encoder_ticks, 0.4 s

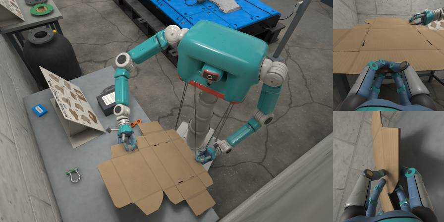R joints 45 48 -63 77 8 10 -103, 622 -180 959, 68 69 -23, -40 9 -91, 20, tips 0 -15 123, 21 0 123, 0 18 123, -17 0 123. L joints -5 15 -33 76 5 34 140, 414 129 810, 85 -52 12, -44 -56 70, 0, tips 0 5 122, 8 0 123, 0 -9 122, -9 0 123. Torso joints 527. Base. Camera 965 198 1953, -53 -28 -80, -52 85 5
2565,2596,1329,2929,2142,2160,878,20,0,-15,123,21,0,123,0,18,123,-17,0,123,1990,2219,1676,2908,2105,2434,3641,0,0,5,122,8,0,123,0,-9,122,-9,0,123,527,0,0,2048

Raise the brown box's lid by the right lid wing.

2567,2595,1328,2927,2142,2161,879,4,0,-6,123,14,0,123,0,9,123,-8,0,123,1989,2222,1675,2913,2109,2415,3649,0,1,-20,101,-31,0,79,1,28,85,30,0,84,527,0,0,2048
